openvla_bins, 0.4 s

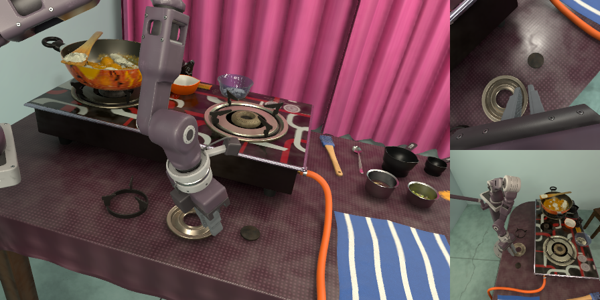R -26 145 714, 18 68 71, 65 46 -60, 16. Camera 535, 11 -85 -52

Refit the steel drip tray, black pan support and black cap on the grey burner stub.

127 135 132 128 128 128 37
